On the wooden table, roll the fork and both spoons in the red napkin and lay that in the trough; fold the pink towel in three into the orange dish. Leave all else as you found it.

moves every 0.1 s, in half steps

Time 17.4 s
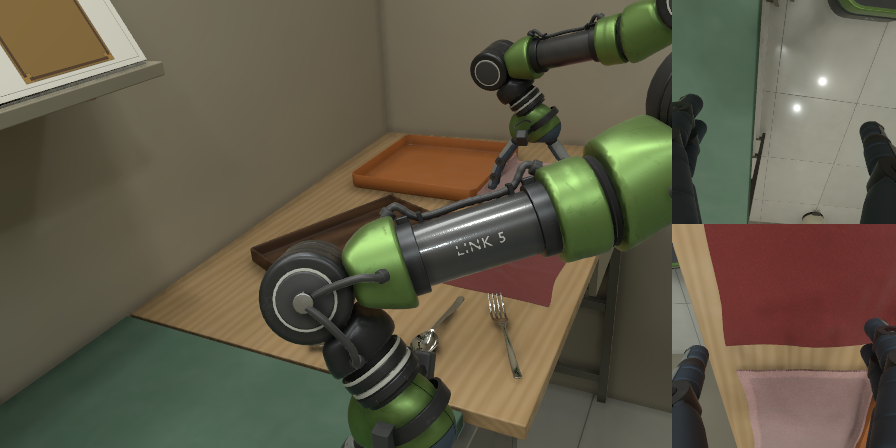C525 R583624537500600500411500545126t500425646i512574647m488574647e628538492 L505624354500600500589500455126t500575645i512426647m488426647e571540364

R503498500 L503498500
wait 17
R498498499500498500500t500501500i500499500m500499500 L500498500t500499500i500501500m500501500
R481496492501490506500t500509500i500491500m500491500 L494494501505506504500t500491500i500509500m500509500
R456494485501478511500t500512500i500488500m500488500 L485490503509514508500t500488500i500512500m500512500
R426490474503464518500t500511499i500489499m500489499 L475484505516524515500t500489500i500511500m500511500
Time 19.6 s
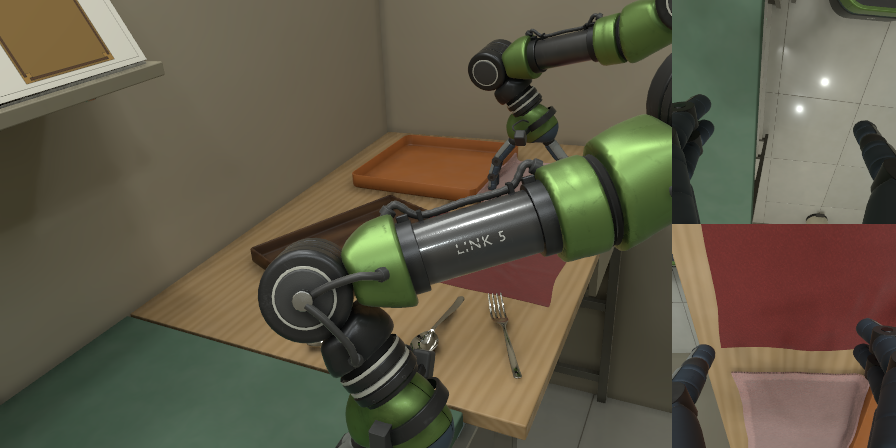C525 R580624536498600500409498541115t500433646i512565647m488565647e627538492 L503624355499600502588502452115t500567646i512434647m488435647e571540364

R405488465505452522500t500510499i500490499m500490499 L467478506518532519500t500489500i500511500m500511500
R389484456505444525500t500511500i500489500m500489500 L464474507520538524500t500489500i500511500m500511500
R383482451507440526500t500512500i500488500m500488500 L462470505520540524500t500489500i500511500m500511500
R380480444507438526500t500512500i500488499m500488499 L463466504518542525500t500489500i500511500m500511500
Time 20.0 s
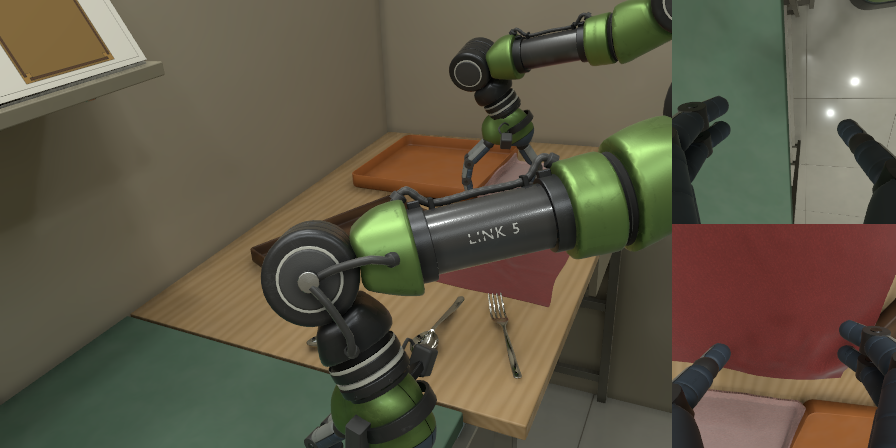C525 R562622530485599500402485513088t500447646i512552647m488552647e623537488 L497620356489598514576518437088t500554646i512448647m488448647e574541364

R384478437507438526500t500512495i500488494m500488494 L466462504517542524500t500489497i500511496m500511496
R390476429507436523500t500512489i500487488m500487488 L470460502514544524500t500489492i500511491m500511491
R395474423506436521500t500513485i500487486m500487486 L473458501511544524500t500488486i500513485m500513485
R399472415506436521500t500512489i500489490m500489490 L478456498507544523500t500488487i500511488m500511488
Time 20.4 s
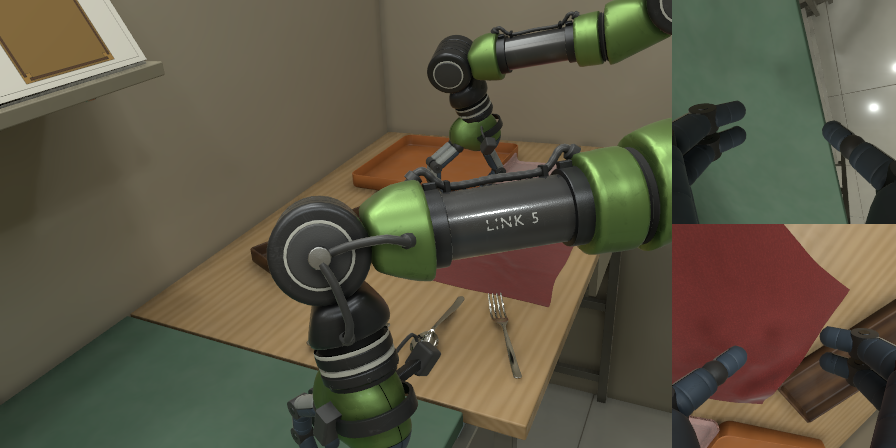C525 R543618519473596496407472476054t500463635i512534635m488534635e618536483 L491614357481594526554533423057t500539638i512464638m488464638e578543363

R404470409506436518500t500511494i500490495m500490495 L484456497505542522500t500489492i500511493m500511493
R411470403506436518500t500510498i500491499m500491499 L487454494504542521500t500490496i500510497m500510497
R418468398507436516500t500506500i500495500m500495500 L492452494502542520500t500491499i500506499m500506499
R425468393507436513500t500501500i500499500m500499500 L498452490498542519500i500505500m500505500
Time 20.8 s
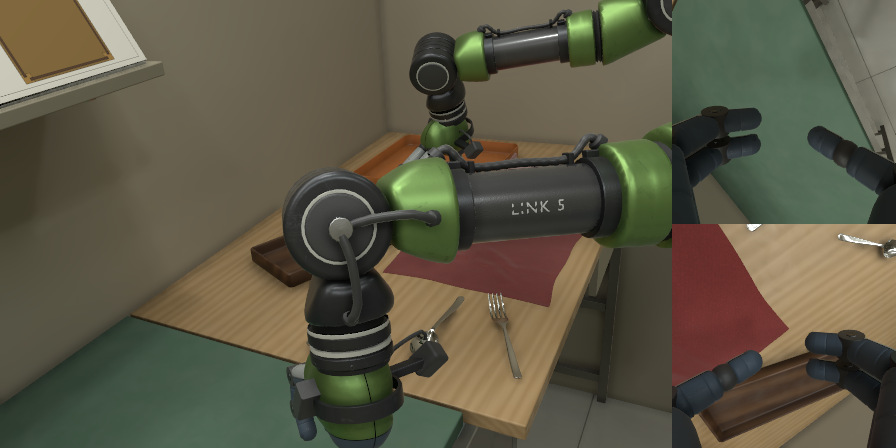C525 R527614503466593488425466444031t500476630i512523631m488523631e614535477 L488607356477591534530540413032t500525630i512476631m488476631e582544362

R430468389508436512500t500505497i500496498m500496498 L500450487496542517500t500495498i500504499m500504499
R438468386510436510500t500501500i500499500m500499500 L506450487493542515500t500499500i500502500m500502500
R445468381510436510500t500505498i500497499m500497499 L507450485493542515500i500501500m500501500
R453466377509436508500t500508497i500494498m500494498 L513448484490542512500
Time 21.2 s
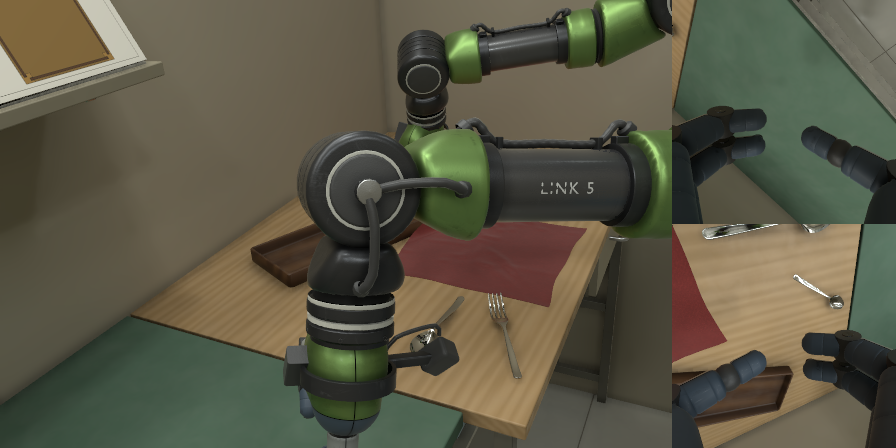C525 R515609484466592481453466419026t500478629i512521630m488521630e610534470 L488598354477590537504539408026t500522629i512479630m488479630e586545362

R461466373511436506500t500499501i500500501m500500501 L517448483490542512500
R471466371512436504500i500501501m500501501 L524448480487542510500
R478466369512436504500 L525448479485542509500
R485466369513436503500 L530450478484540507500
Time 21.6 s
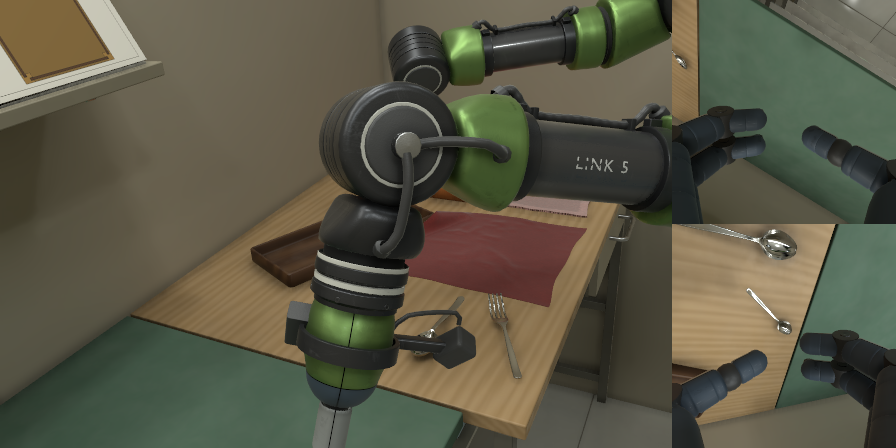C525 R510604466471593476482470406025t500479629i512520630m488520630e608533462 L490591351480591536482533407026t500522630i512479630m488479630e590546362

R490466369514436501500i500501500m500501500 L534450476482540506500
R499466368516438500500 L539448475482540506500
R506466366517438498500 L543448473480540502500
R516466366517438498500 L545448472479540501500
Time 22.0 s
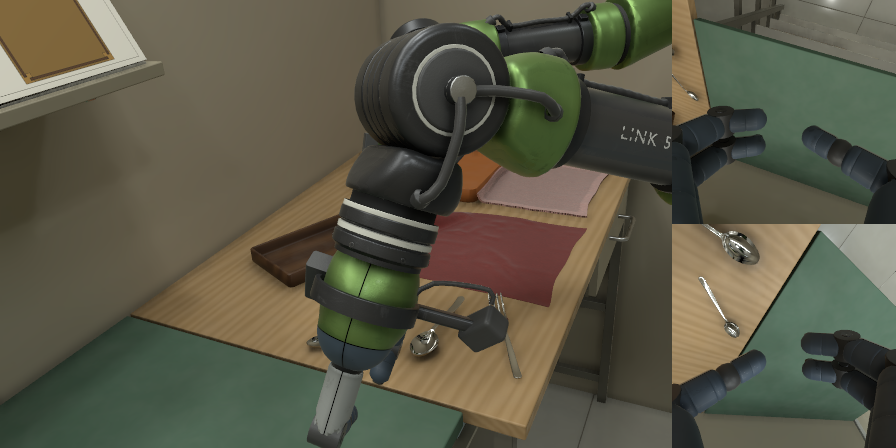C525 R508599443480595475517478404026t500478630i512521630m488521630e607531454 L496583347485594531460523411026t500522630i512479630m488479630e595547362

R523464367518438497500 L550448471477538500500
R529464369521438496500 L552448470477538500500
R535462371521438496500 L556446468477538497500
R542462372524438496500 L559446468475538495500
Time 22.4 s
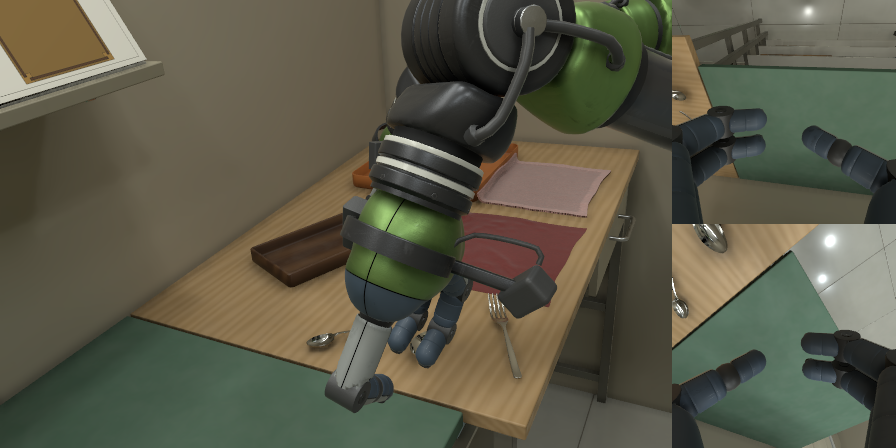C525 R512593419491598482554489416027t500478630i512521630m488521630e608530444 L505574341492598520439511422026t500522630i512479630m488479630e599548363

R548462374524440496500 L560446467474538494500
R550462381524442496500 L559448468474536494500
R550464394521448496500 L557452471477534494500
R544470414517456495500 L547458477481528495500
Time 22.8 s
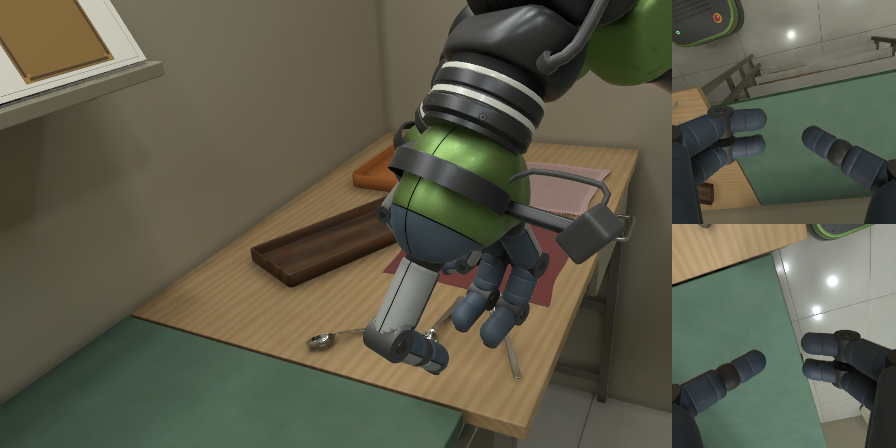C525 R520587399498600494578498438027t500478630i512521630m488521630e610528435 L514565335497600507424502435026t500522630i512479630m488479630e604548364

R534478435514468496500 L537468483485520496500
R521486461508480496500 L523480490491512495500
hold
L506496499498502499500
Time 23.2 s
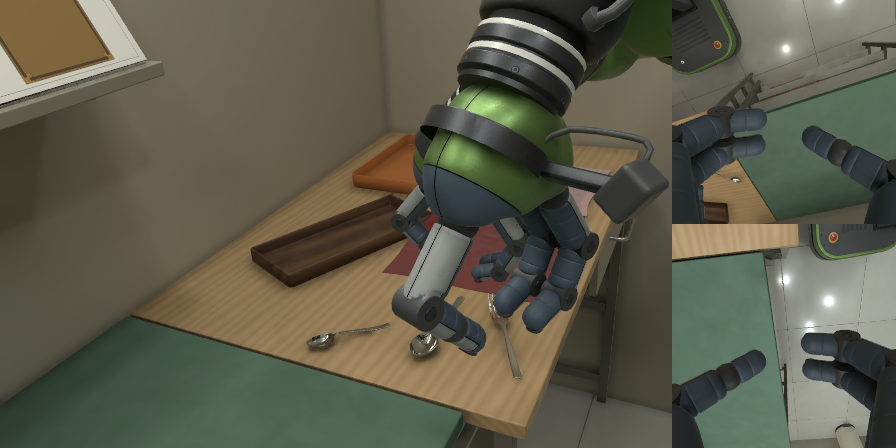C525 R524584390500600500587500450027t500478630i512521630m488521630e611527430 L519561333500600500418500442026t500522630i512479630m488479630e605548364

hold
hold
hold
hold
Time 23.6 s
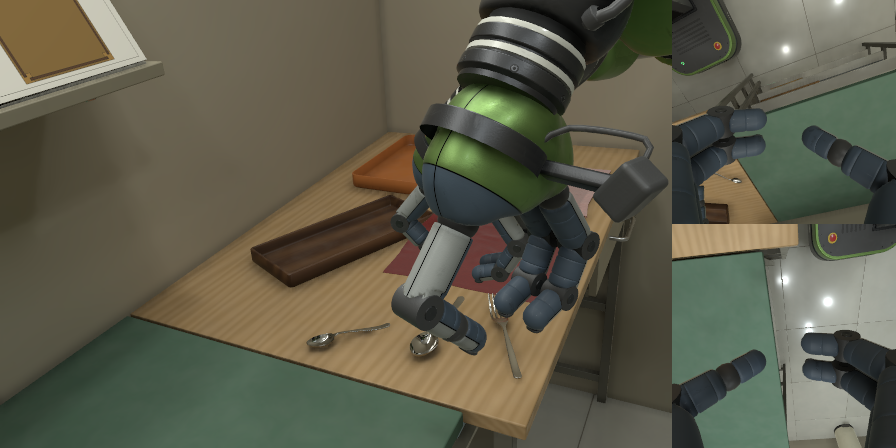C525 R524584390501600500587499450027t500478630i512521630m488521630e611527430 L519561333500600500418500443026t500522630i512479630m488479630e605548364

R504498501
R506498502 L506496502
hold
hold
R504496501
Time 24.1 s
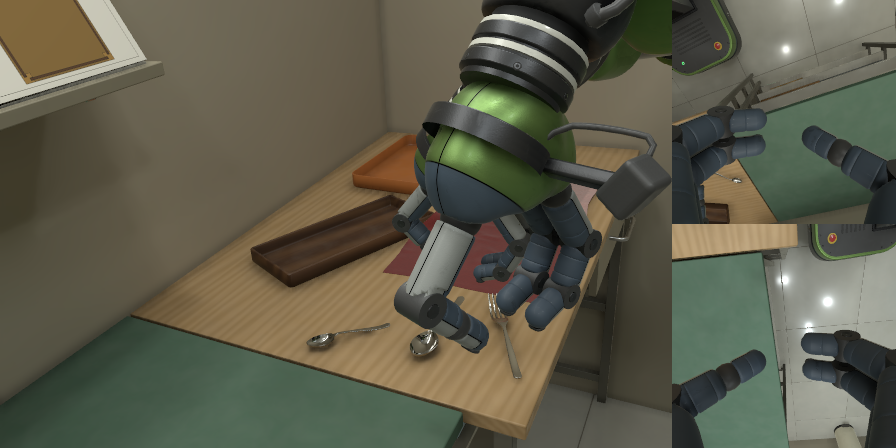C525 R524584390501600500587499450027t500478630i512521630m488521630e611527430 L519561333500600500418500442026t500522630i512479630m488479630e606548364

hold
hold
hold
B501497500
B506489498
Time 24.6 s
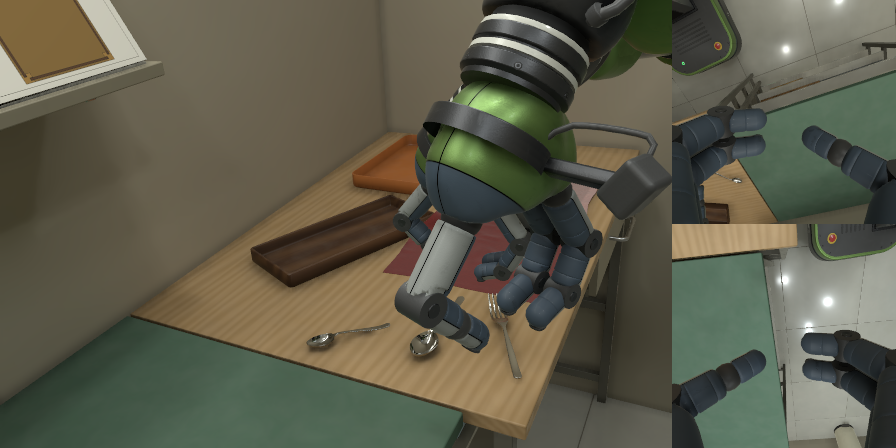C525 R525584390501600500587499450027t500478630i512521630m488521630e611527431 L519561333500600500418500442026t500522630i512479630m488479630e606548364

B513478496
B519466495
B524456494
B529447492
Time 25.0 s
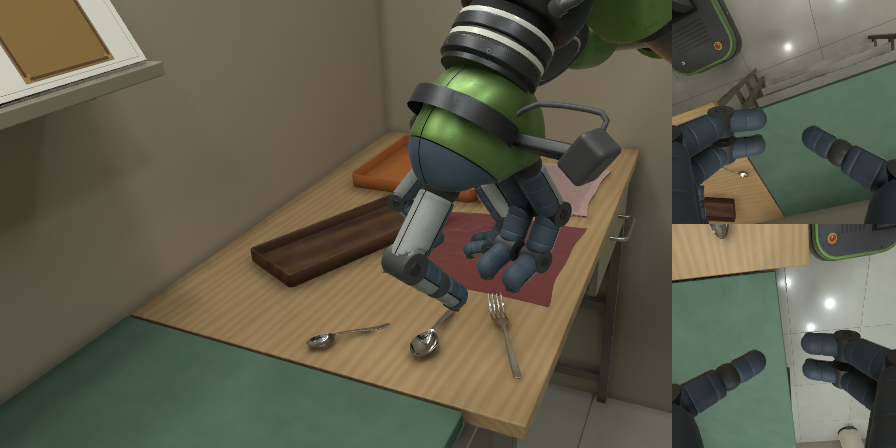C525 R524583405501600500586500449027t500478630i512521630m488521630e612528446 L518561348500600500417500444026t500522630i512479630m488479630e605548379

B532443491
B532441491
B531443491
B529447491
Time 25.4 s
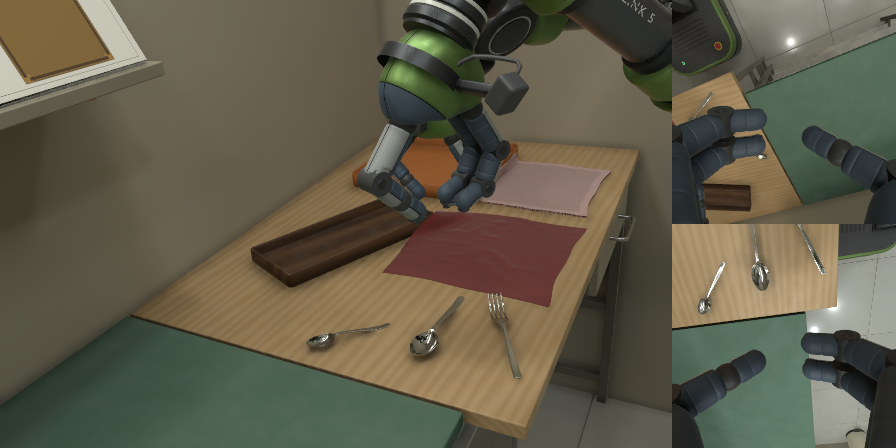C525 R523584438501600500585499447027t500478630i512521630m488521630e611527474 L516561380500600500416500446026t500522630i512479630m488479630e603548407

B525454492
B520463494
B515473496
B508485498
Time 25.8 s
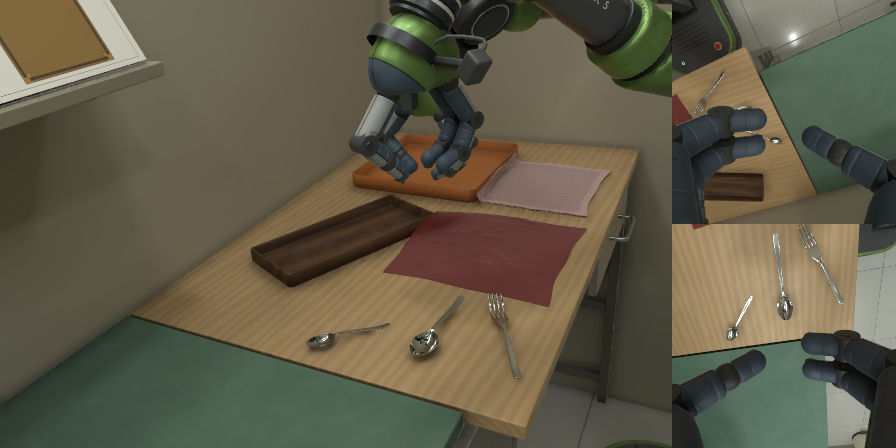C525 R524583459501600500584499446027t500478630i512521630m488521630e612527492 L515561401500600500415500447026t500522630i512479630m488479630e603548427

hold
hold
R501500491
hold
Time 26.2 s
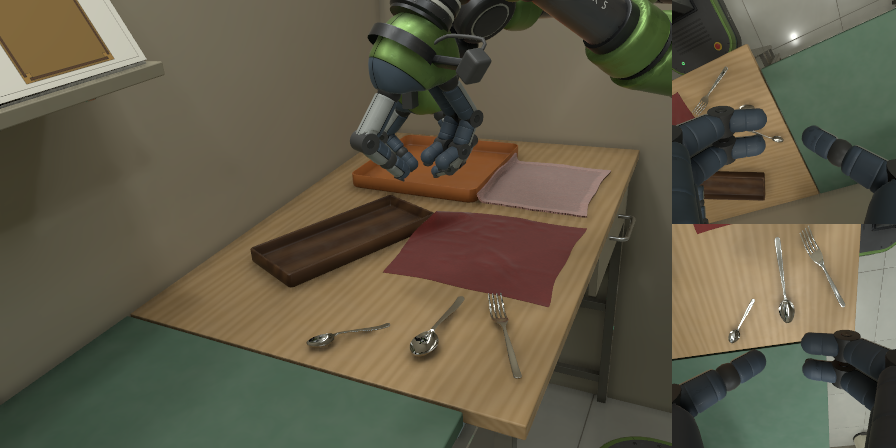C525 R524584458501600500584500446027t500478630i512521630m488521630e612527494 L515561401500600500415500447026t500522630i512479630m488479630e603548428

hold
hold
hold
hold
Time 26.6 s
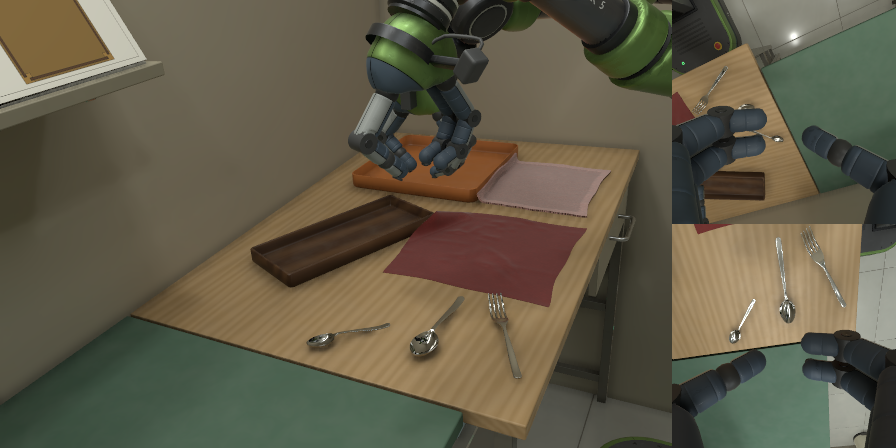C525 R523584459501600500584499445027t500478630i512521630m488521630e612528494 L515561402500600500415500447026t500522630i512479630m488479630e603548428

hold
hold
hold
hold
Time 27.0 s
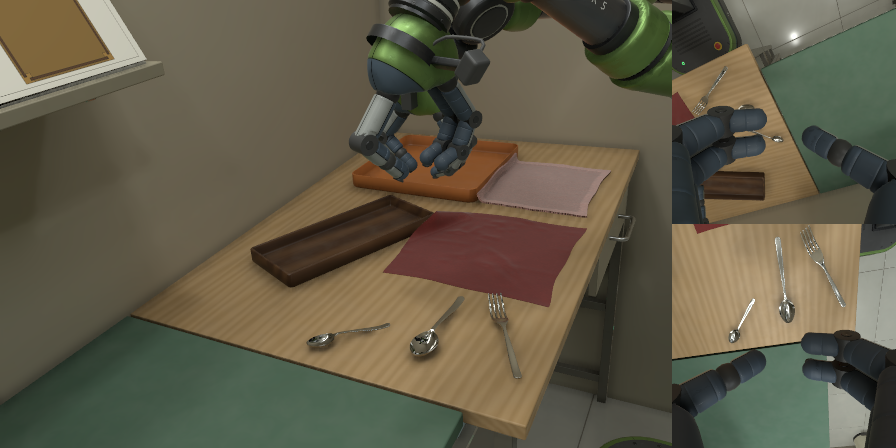C525 R523584459501600500584499445027t500478630i512521630m488521630e612527494 L515561401500600500415500447026t500522630i512479630m488479630e603548428

hold
R503500502 L503500502
R504508501e498508499 L504508501e498510499
R503520500e497520498 L503522500e498524499
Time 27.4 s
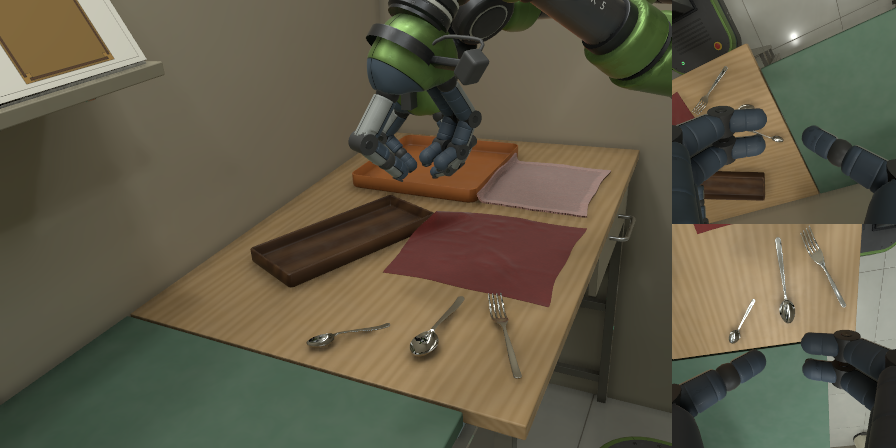C525 R523584459501600500584499445027t500478630i512521630m488521630e612528494 L515561402500600500415500447026t500522630i512479630m488479630e603549428

R503536500e498538499 L503536500e497540500
R503550500e498548499 L503550500e498550499
R502562501e498552499 L502560501e502554501
R503566502e498552499 L503566502e504554501
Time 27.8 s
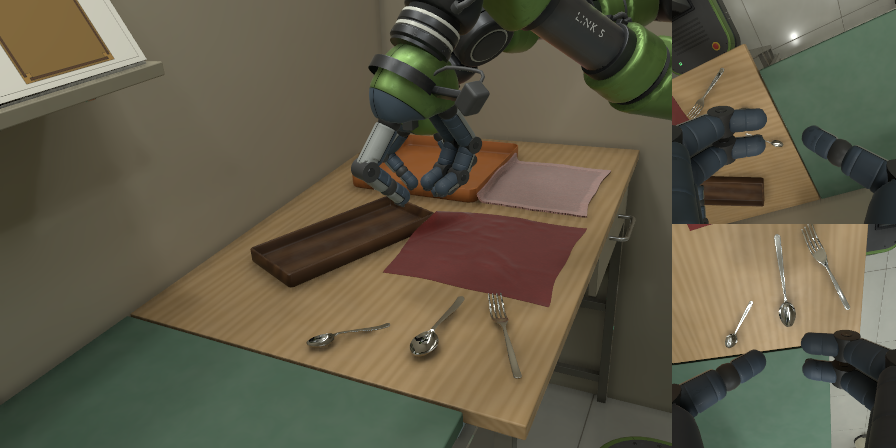C525 R523592459501600500584499445027t500478630i512521630m488521630e612535494 L515569402500600500415500447026t500522630i512479630m488479630e603556428

R503558502e498552499 L503558502e502554501
R504556501e498552499 L504556501e502554501
R503550500e498552499 L504550501e498554499
R503552500e498552499 L504552501e498554499
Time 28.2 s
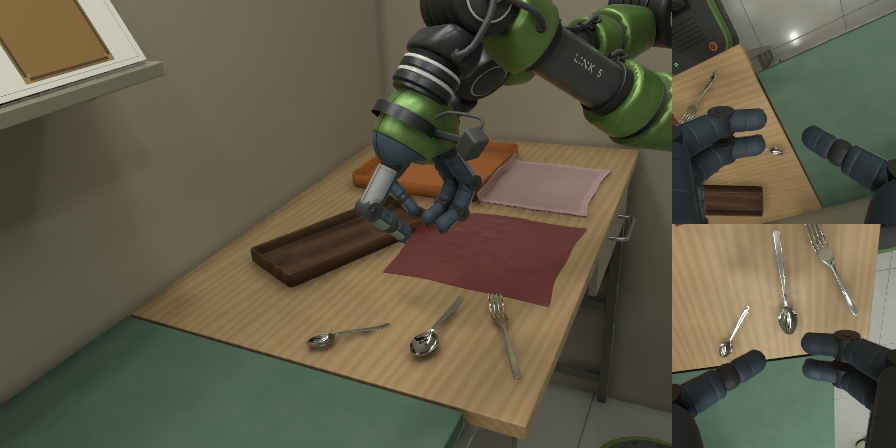C525 R524602459501600500584499445027t500478630i512521630m488521630e612544494 L515579402500600500415500447026t500522630i512479630m488479630e604565428

R503552500e498552499 L504552501e498554499
R502550501e498552499 L503550500e497554500
R503550502e498552499 L503550500e497554500
R503550502e498552499 L502550501e497554500
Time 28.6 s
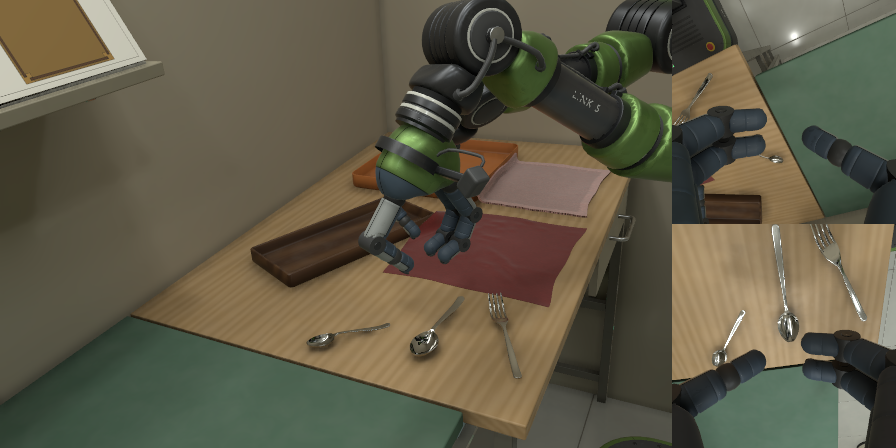C525 R523611459501600500584499445027t500478630i512521630m488521630e612553494 L515588402500600500415500447026t500522630i512479630m488479630e604574428

R504552501e498552499 L503552502e498554499
R503550500e498552499 L503550502e497554500
R503550500e498552499 L504550501e498554499
R502552501e498552499 L503552500e498554499
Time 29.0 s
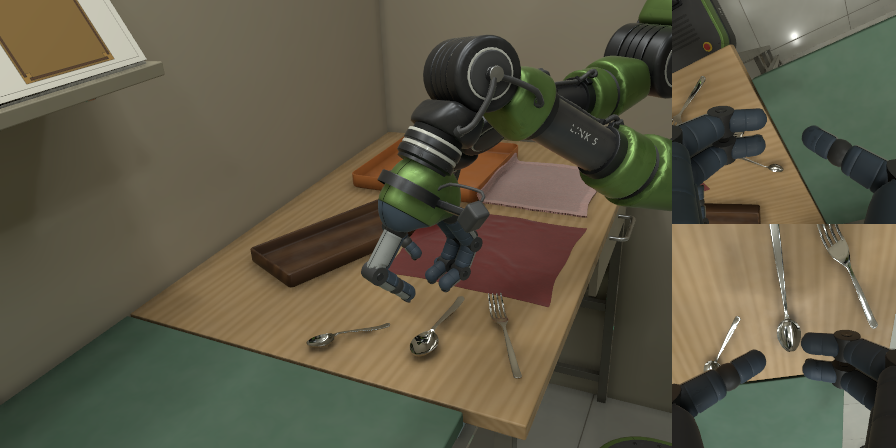C525 R524618459501600500584499445027t500478630i512521630m488521630e612561494 L515596402500600500415500447026t500522630i512479630m488479630e604583428

R502554501e498552499 L503554500e498554499
R502552501e498552499 L502552501e497554500
R503544500e498552499 L502544501e494554498
R503532500e498546499 L502532501e490548497
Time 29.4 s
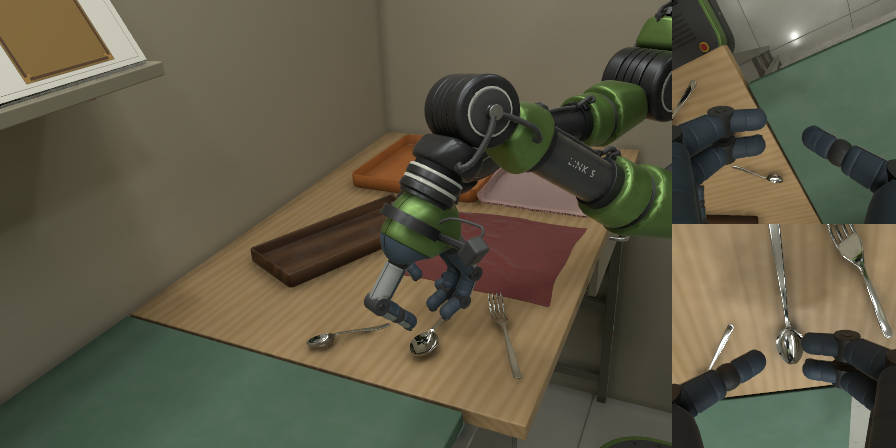C525 R523628459501600500584499445027t500478630i512521630m488521630e612570494 L515606402500600500415500447026t500522630i512479630m488479630e604591428

hold
hold
hold
R503500502 L504500501
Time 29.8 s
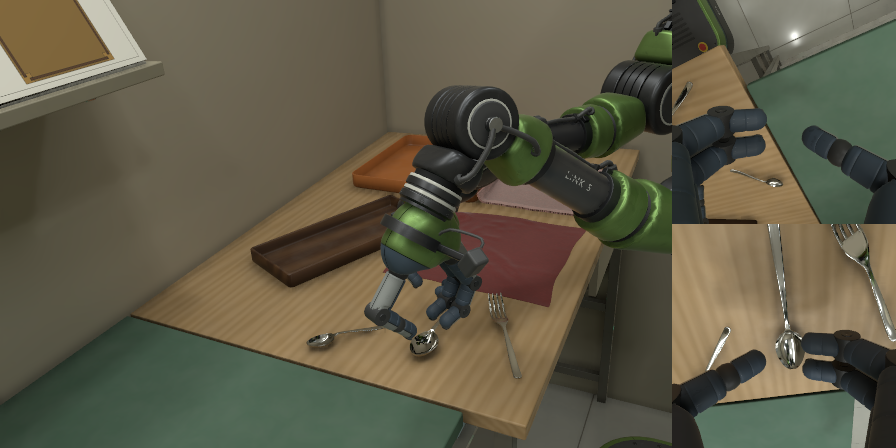C525 R523630459501600500584499445027t500478630i512521630m488521630e612574494 L515608402500600500415500447026t500522630i512479630m488479630e603595428

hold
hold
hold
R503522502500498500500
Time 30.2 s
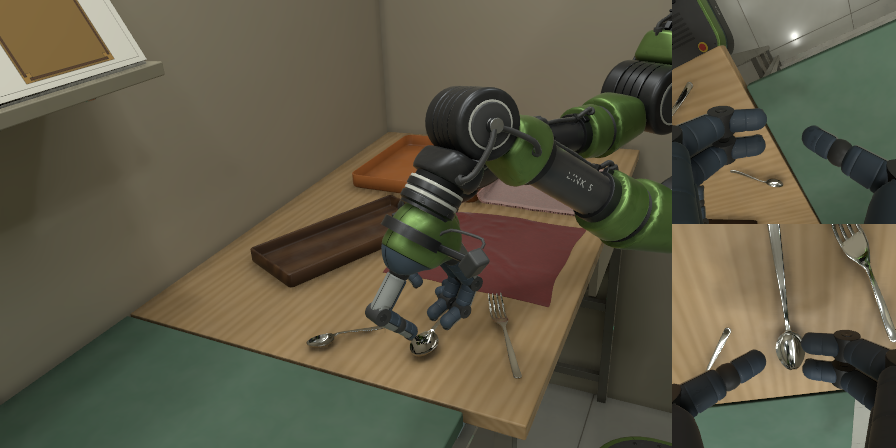C525 R524631459501600500584499445027t500478630i512521630m488521630e612574494 L515608402500600500415500447026t500522630i512479630m488479630e603595428

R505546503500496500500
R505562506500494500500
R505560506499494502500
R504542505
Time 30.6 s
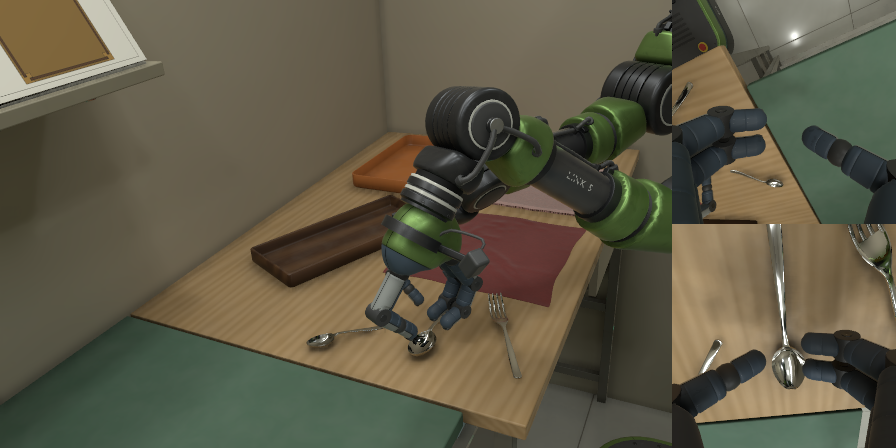C525 R524639460501600500585499448027t500478630i512521630m488521630e613575494 L515608402500600500415500447026t500522630i512479630m488479630e603595428

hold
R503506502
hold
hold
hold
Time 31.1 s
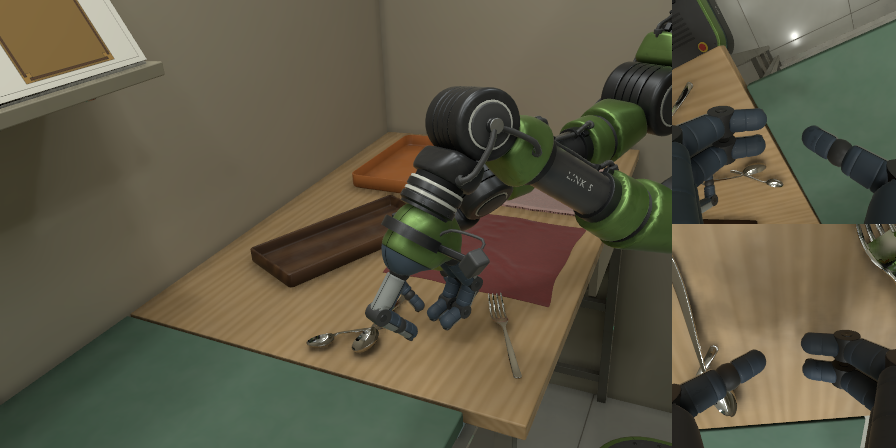C525 R524642460500600500586500448027t500478630i512521630m488521630e613575495 L515608402500600500415500447026t500522630i512479630m488479630e603595428

B504502500
B515508500
B527515500
B534518500
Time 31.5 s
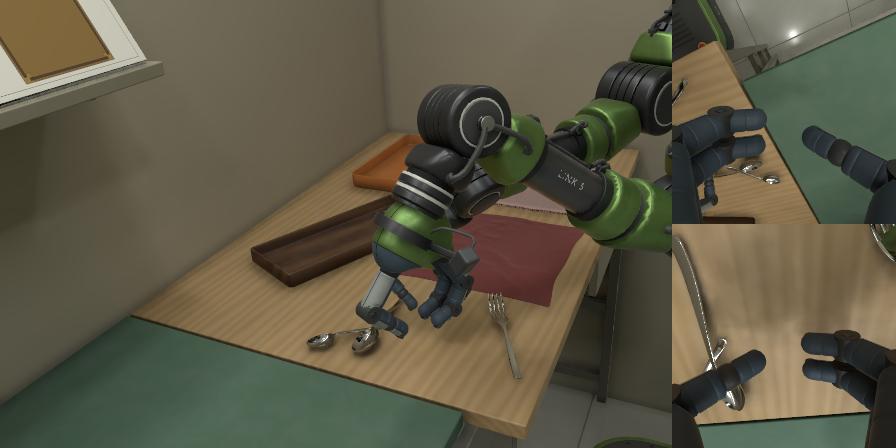C525 R519641460500600500586500448027t500478630i512521630m488521630e607575495 L511607402499600500415500447026t500522630i512479630m488479630e597595428

B530516500
B518509500
hold
hold
